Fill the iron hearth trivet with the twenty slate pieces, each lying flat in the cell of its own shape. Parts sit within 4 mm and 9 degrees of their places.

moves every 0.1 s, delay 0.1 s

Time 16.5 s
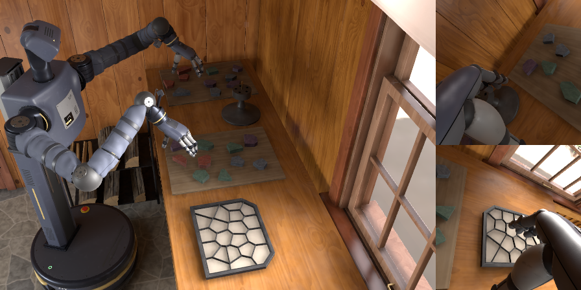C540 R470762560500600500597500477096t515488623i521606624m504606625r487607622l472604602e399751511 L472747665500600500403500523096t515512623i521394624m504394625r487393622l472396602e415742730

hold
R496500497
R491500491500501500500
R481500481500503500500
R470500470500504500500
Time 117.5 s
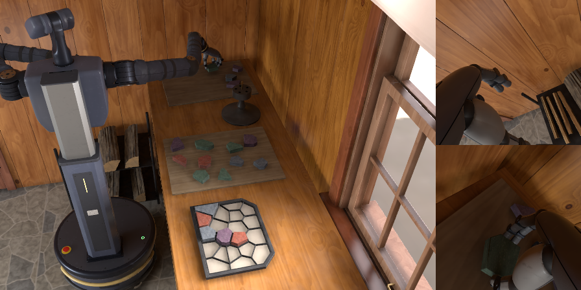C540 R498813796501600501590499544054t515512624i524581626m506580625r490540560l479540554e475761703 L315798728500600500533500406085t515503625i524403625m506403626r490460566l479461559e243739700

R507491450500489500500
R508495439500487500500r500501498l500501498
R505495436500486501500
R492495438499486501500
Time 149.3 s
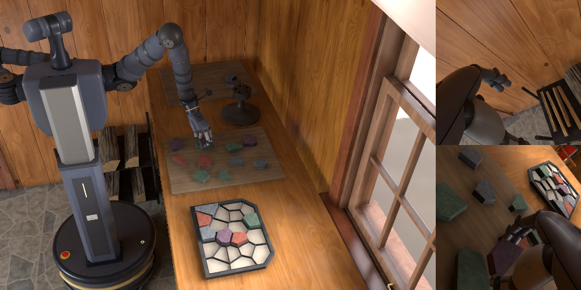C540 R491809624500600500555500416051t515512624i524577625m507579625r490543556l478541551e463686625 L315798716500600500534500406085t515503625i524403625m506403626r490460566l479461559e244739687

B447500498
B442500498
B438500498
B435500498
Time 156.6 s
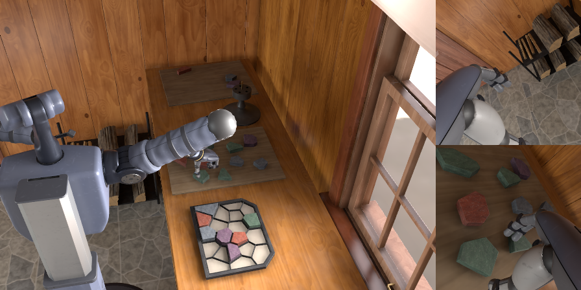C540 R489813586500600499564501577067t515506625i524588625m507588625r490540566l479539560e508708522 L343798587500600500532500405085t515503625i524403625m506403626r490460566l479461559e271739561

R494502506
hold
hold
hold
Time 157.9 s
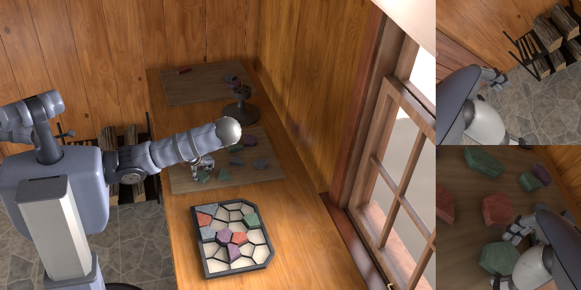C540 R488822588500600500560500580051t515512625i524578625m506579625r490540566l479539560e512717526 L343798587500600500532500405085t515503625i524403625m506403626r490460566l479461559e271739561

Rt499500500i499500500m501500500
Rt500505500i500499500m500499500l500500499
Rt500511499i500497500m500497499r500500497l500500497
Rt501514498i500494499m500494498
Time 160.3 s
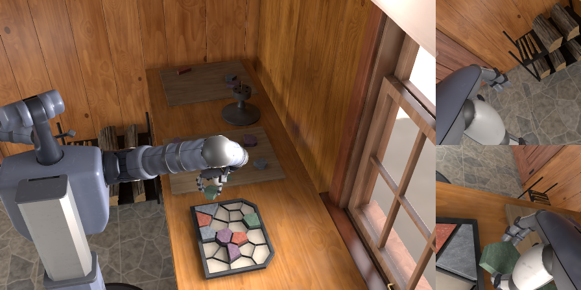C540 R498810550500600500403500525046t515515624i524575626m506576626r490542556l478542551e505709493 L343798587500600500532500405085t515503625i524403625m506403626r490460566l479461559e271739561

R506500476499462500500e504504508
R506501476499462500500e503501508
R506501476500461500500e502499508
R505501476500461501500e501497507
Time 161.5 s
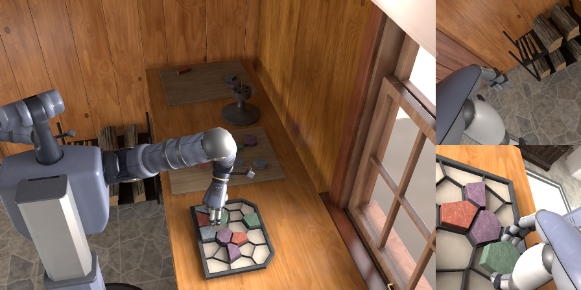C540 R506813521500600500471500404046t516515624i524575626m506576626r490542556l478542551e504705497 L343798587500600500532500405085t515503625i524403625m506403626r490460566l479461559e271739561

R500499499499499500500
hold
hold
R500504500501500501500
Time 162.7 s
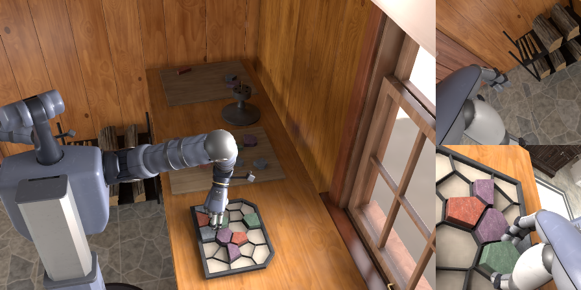C540 R506817520497600501473500404046t516515624i524575626m506576626r490542556l478542551e506708498 L343798587500600500532500405085t515503625i524403625m506403626r490460566l479461559e271739561

Rt500504500i500498500m500498500r500501500
Rt500499500i500501500m500501500r500499500
Rt500498500i500502500m500502500r500499500
R499497500t500497500i500504500m500503500
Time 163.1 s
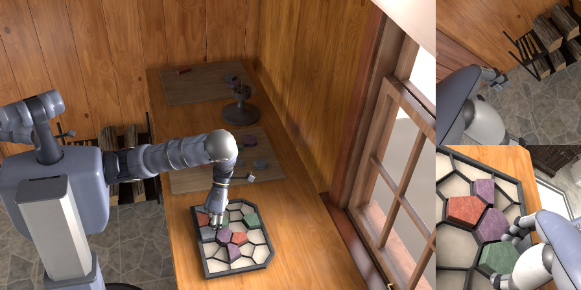C540 R506818521497600501473500404049t516513625i524576626m506577626r490542556l478542551e506708498 L343798587500600500532500405085t515503625i524403625m506403626r490460566l479461559e271739561

R500495500t500495500i500508500m500506500r500500502l500499501
R500494500t500490500i500513500m500512500r500499504
R500491501t500493500l501498505
R498488507500496500500r500499506l501499504
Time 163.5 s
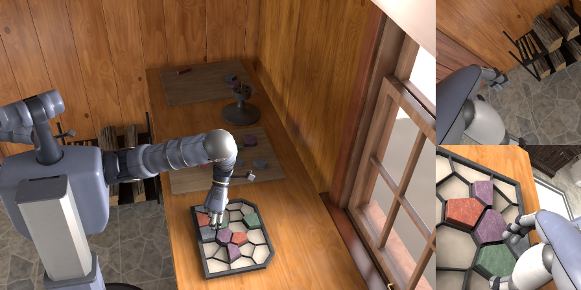C540 R506816521497600501473500404062t516507625i524584626m506584626r490541558l478541552e505707497 L343798587500600500532500405085t515503625i524403625m506403626r490460566l479461559e271739561

R497487516500490500500i499501500
R495490532500481500500r500500504l500500502
R492494546500472500500r500500502
R490497554500467500500r500500502l500500502e517526531
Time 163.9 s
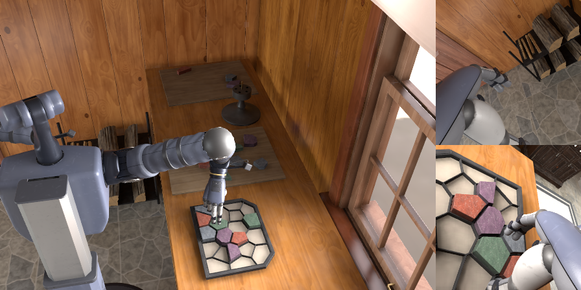C540 R504810531497600500494500400072t516503625i524590626m506590626r490540564l478540557e507708503 L343798587500600500532500405085t515503625i524403625m506403626r490460566l479461559e271739561

R490498557500465499500
R490499558501465499500l500500502
R490500557501465499500
R490500558501465499500
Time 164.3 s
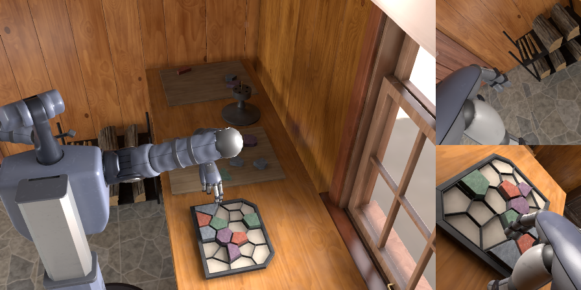C540 R500810556498600499545500411072t516503625i523590626m506590626r490540566l478540559e514723519 L343798587500600500532500405085t515503625i524403625m506403626r490460566l479461559e271739561

R490501558501465499500
R490502558501464499500
R490503557501464499500
R490504557501465500500
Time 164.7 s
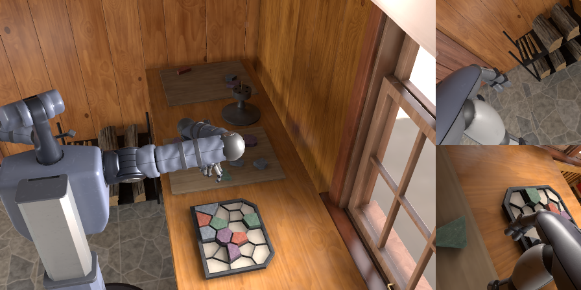C540 R496810581499600499585500447072t516503625i523590626m506590626r490540566l478540559e515740533 L343798587500600500532500405085t515503625i524403625m506403626r490460566l479461559e271739561

R491505556501465500500
R492505549501469499500
R493505540501475499500
R496504528501483500500
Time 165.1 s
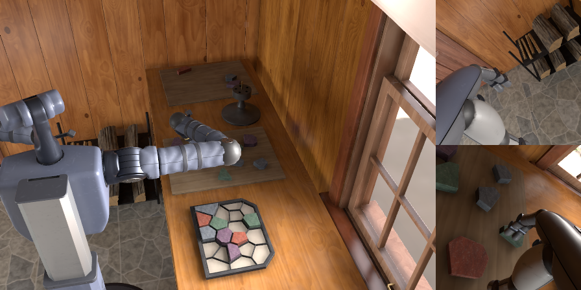C540 R492812604500600499600500492072t516503625i523590626m506590626r490540566l478540559e512753542 L343798587500600500532500405085t515503625i524403625m506403626r490460566l479461559e271739561

R498504517501489500500
hold
R500501501
R500500500
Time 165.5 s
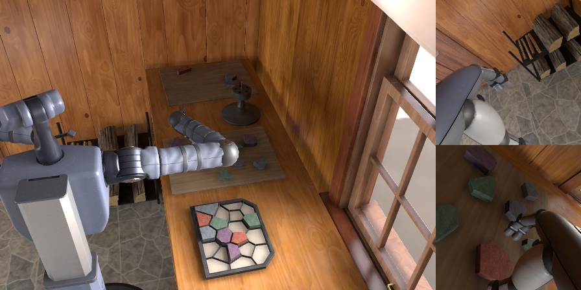C540 R491813610500600499600500506072t516503625i523590626m506590626r490540566l478540559e511754543 L343798587500600500532500405085t515503625i524403625m506403626r490460566l479461559e271739561

hold
R500501500t499503500i500497500m500496500
R500506500t499504500m500495500
R500513500i500497500m500495500
R500516500500499500500t500503500i500497500m500495500
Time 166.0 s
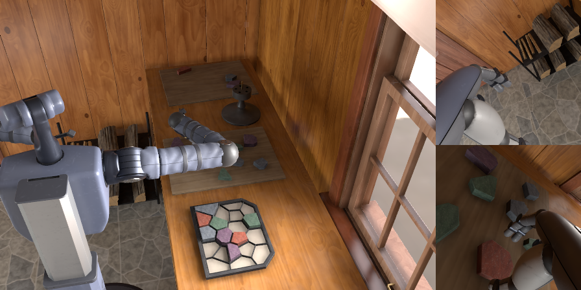C540 R491816610500600500600500506065t515507625i523587626m506586626r490540566l478540559e511755544 L343798587500600500532500405085t515503625i524403625m506403626r490460566l479461559e271739561

R500516499t500503500i500496500m500495500
R500512499t500503500i500496500m500495500
R500508500t500503500i500496500m500495500
Rt500504500i500496500m500494500
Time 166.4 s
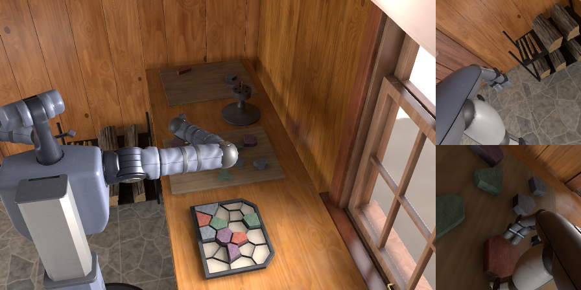C540 R491822610500600500600500507056t515510625i523582626m506579626r490540566l478540559e511757544 L343798587500600500532500405085t515503625i524403625m506403626r490460566l479461559e271739561

Ri500495500m500494500
Rt500499500i500495500m500500499
Ri500495500
Rt500505499i500499499m500497499
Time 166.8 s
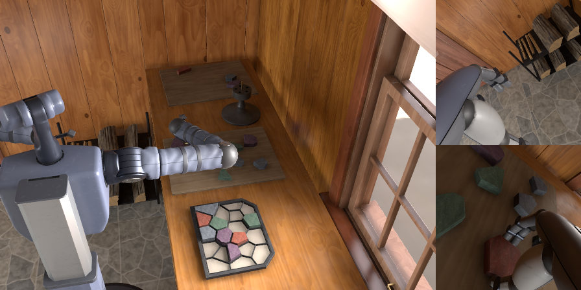C540 R491822610500600500600500507053t515509625i523577626m506578625r490540566l478540559e511757544 L343798587500600500532500405085t515503625i524403625m506403626r490460566l479461559e271739561

Rt501512499i500498499m500494499r500500497l501500498
Rt501516499i500496499m500492499
Rt501514499i500494500r500500497l501501497
R500498500t501514499i499493500m500492499r500500497
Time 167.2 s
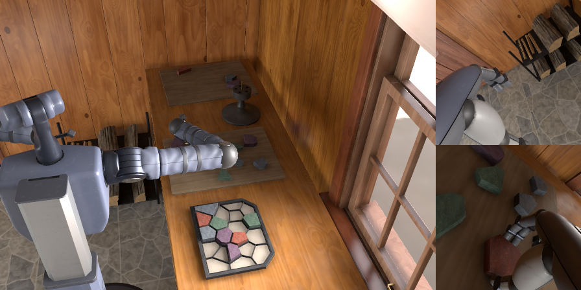C540 R491822610500600500600500507050t515512624i524578625m507576625r490540563l479540557e511757544 L343798587500600500532500405085t515503625i524403625m506403626r490460566l479461559e271739561

R500490500i499493499r500500497l500500498
R500481498501501500500r500500497l500500498
R502477492501504500500
R506477483500508500500r500501497l500501498
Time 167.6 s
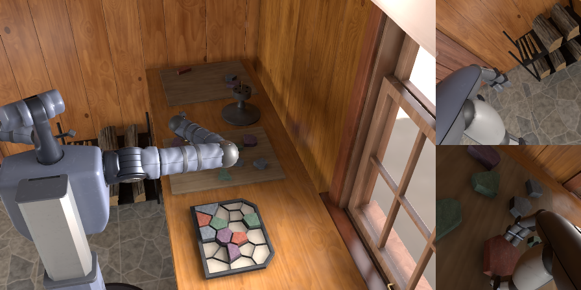C540 R491816609500600501600500504050t515512625i523577625m507576626r490540560l479540554e511754543 L343798587500600500532500405085t515503625i524403625m506403626r490460566l479461559e271739561

R512483468500516501500
R517491454500523501500
R520496445499526500500r500501498l500501498
R520497442499528500500e504460470
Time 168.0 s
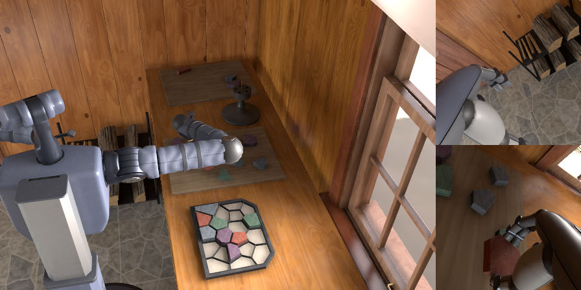C540 R498811591500600501597500474050t515511625i523577625m507576626r490541557l478542552e515740533 L343798587500600500532500405085t515503625i524403625m506403626r490460566l479461559e271739561

R521497441499530500500
R521498441500530500500m499492498r499502499
R522499440500529500500
R522500440499529501500
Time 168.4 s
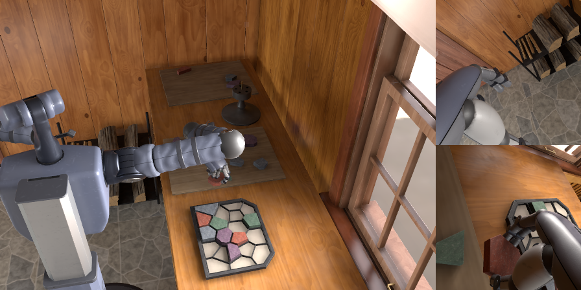C540 R506810568500600501580500439050t515511625i523577625m506576626r490543556l478542551e514726522 L343798587500600500532500405085t515503625i524403625m506403626r490460566l479461559e271739561

R521501440499530501500e489469468
R521501441499530500500e488474469
R521502441499529500500e487477471
R521503443500528500500e487481474
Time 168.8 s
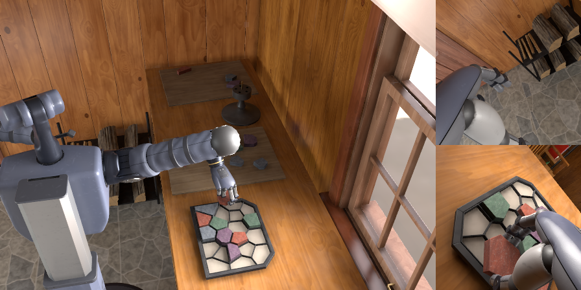C540 R516811539500600500540500409050t515511625i523577625m506576626r490543556l478542551e508709505 L343798587500600500532500405085t515503625i524403625m506403626r490460566l479461559e271739561

R518503450500525500500e489486479
R515503459499520500500t499514498e492492485
R510503472499513500500
R506503484500508500500
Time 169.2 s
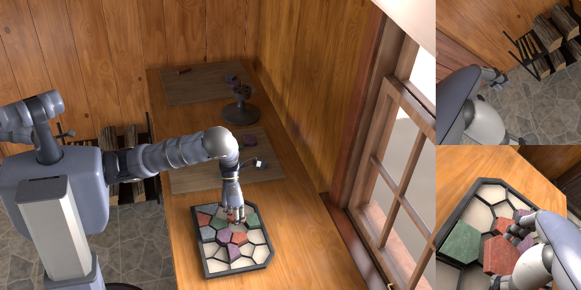C540 R523813521500600501511501401050t515511624i523577625m506576626r490543556l478542551e504705498 L343798587500600500532500405085t515503625i524403625m506403626r490460566l479461559e271739561

R502501493
R500500498499501500500
hold
hold
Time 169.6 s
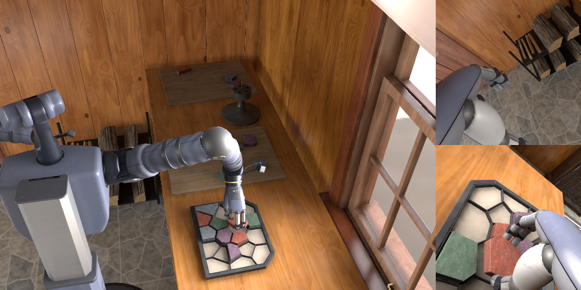C540 R523814519500600500507500400050t514511624i523577625m506576626r490543556l478542551e504705498 L343798587500600500532500405085t515503625i524403625m506403626r490460566l479461559e271739561

R501503500
R501507500
R500508500
R500506500
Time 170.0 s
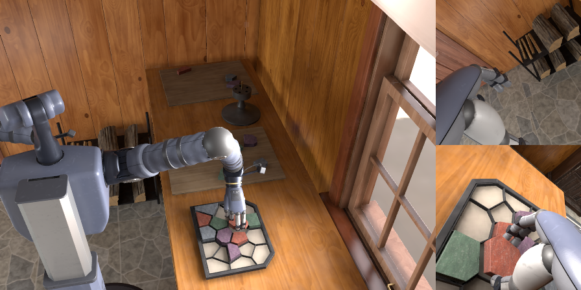C540 R524816519500600500507500400050t514511624i523577625m506576626r490543556l478542551e505706499 L343798587500600500532500405085t515503625i524403625m506403626r490460566l479461559e271739561

R500503500
hold
Rt501514499m500491497
hold
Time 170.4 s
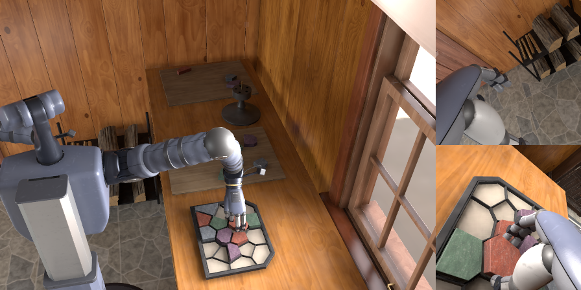C540 R524817519500600500507500400050t514511624i523577625m506576625r490543556l478542551e506707499 L343798587500600500532500405085t515503625i524403625m506403626r490460566l479461559e271739561

R500500500t501511499i500496500m500494498
Rt500504500i500499500m500498500
R500501499t499500500i500501500m500501501
R500500499t500498500i500502500m500502500
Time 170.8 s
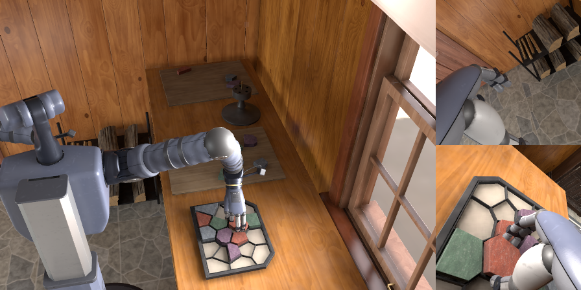C540 R524818519500600500507500400052t514510624i523578625m506576626r490543556l478542551e506707500 L343798587500600500532500405085t515503625i524403625m506403626r490460566l479461559e271739561

R499498500t500497500i500503500m500503500
R499497501t500494500i500507500m500510500r500499502l500499501
R500496500t500498500i500507500m500509500r500498504l500498503
R500494500r501497505l501498506
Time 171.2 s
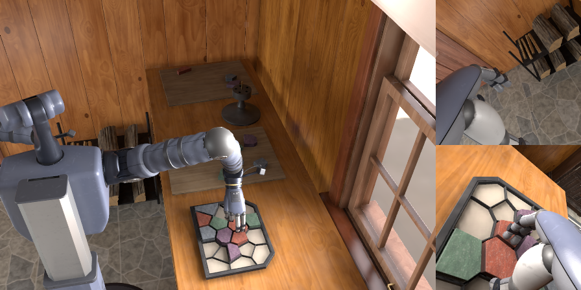C540 R524817519500600500508500400064t514506624i524585625m506585626r490542558l478541552e505706499 L343798587500600500532500405085t515503625i524403625m506403626r490460566l479461559e271739561

R499491501t501501500r500499506l501499503
R495489506500496500500l500500502
R490488514500490500500r500501503l500500502
R482490529500480500500r500500502e502501505
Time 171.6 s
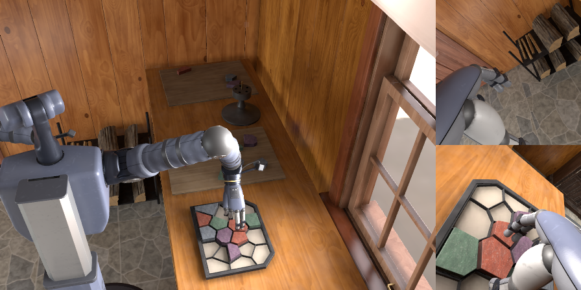C540 R522812522500600500515500401065t515507624i524586625m506587626r490541564l478540557e504704499 L343798587500600500532500405085t515503625i524403625m506403626r490460566l479461559e271739561

R474493542500470500500r500500502
R469497550501465500500l501500501
R467498552500463500500
R467498553500462500500l500500501
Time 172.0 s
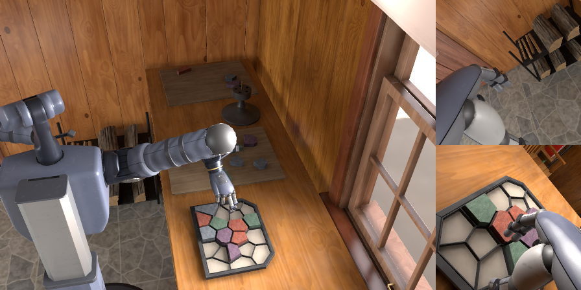C540 R509810543500600500560500420065t515507624i524586625m506587626r490541566l479540558e508708507 L343798587500600500532500405085t515503625i524403625m506403626r490460566l479461559e271739561

R466499554501462500500l500499501e514530530
R466500553501463500500e514536530
R466501553501463500500
R467501553500462500500r500499500
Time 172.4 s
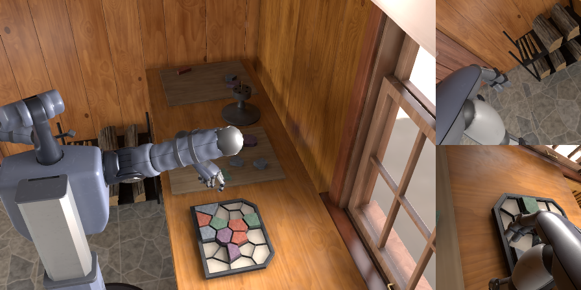C540 R494810566500600500594500466065t515507624i524586625m506587626r490541566l478539559e514723521 L343798587500600500532500405085t515503625i524403625m506403626r490460566l479461559e271739561

R466502553500462500500
R466502553501462500500
R467503553501462500500
R467504553500462500500
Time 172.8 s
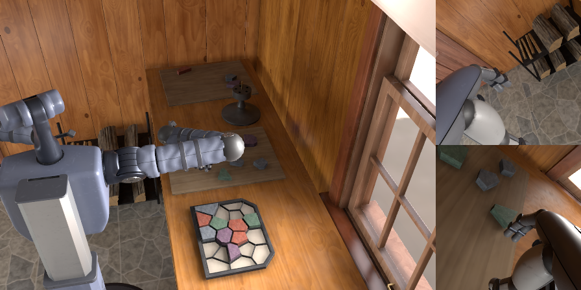C540 R480810589500600500597500523065t515507624i524586625m506587626r490540566l478539559e514742534 L343798587500600500532500405085t515503625i524403625m506403626r490460566l479461559e271739561

R467504552500463500500
R471505546501468500500
R477505537501474500500
R485504525501481500500
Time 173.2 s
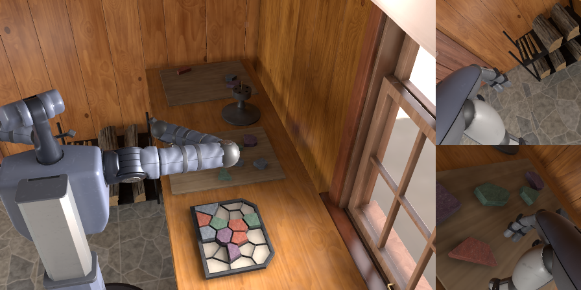C540 R468812608501600500578500562065t515507624i524586625m506587626r490540566l478539559e512753542 L343798587500600500532500405085t515503625i524403625m506403626r490460566l479461559e271739561

R491503515501488501500
R496503507
hold
R500500500500500500500
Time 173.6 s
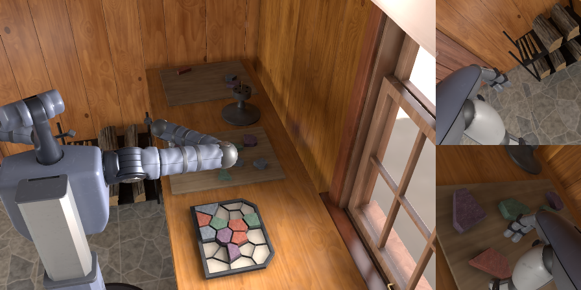C540 R464813614500600501568500573065t515507624i524586625m506587626r490540566l478539559e510757544 L343798587500600500532500405085t515503625i524403625m506403626r490460566l479461559e271739561

R501500499
R501501499t500504500i500496500m500496500
R500507499t500505500i500495500m500495500
R500513499t500505500i500495500m500495500
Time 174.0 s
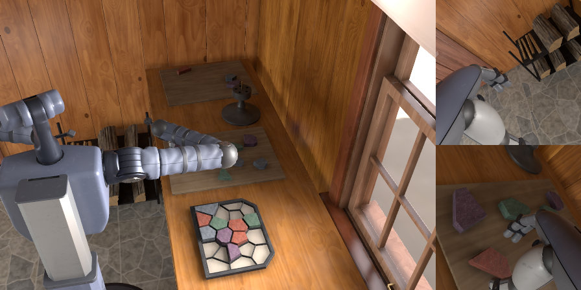C540 R465814613500600500568500573061t515509624i523584625m506585626r490540566l478539559e510757544 L343798587500600500532500405085t515503625i524403625m506403626r490460566l479461559e271739561

R500516499t500505500i500495500m500495500
R501515500500501500500t500504500i500495500m500494500
R501512499t500504500i500495500m500494500
R500508500t500504500i500495500m500494500
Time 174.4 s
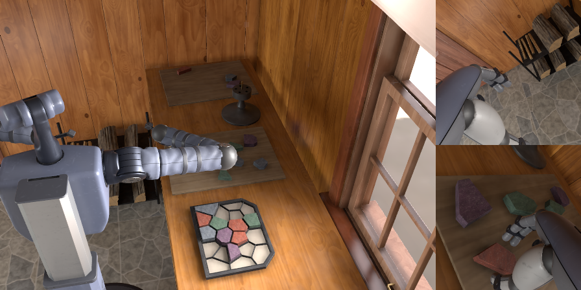C540 R465821613500600500569500573047t515515624i523577625m506577626r490540566l478539559e510759544 L343798587500600500532500405085t515503625i524403625m506403626r490460566l479461559e271739561

R499504500t500504500i500495500m500494500
Rt500504500i500495500m500494500
Rt500504500i500495500m500494500
Rt500504500i500495500m500494500
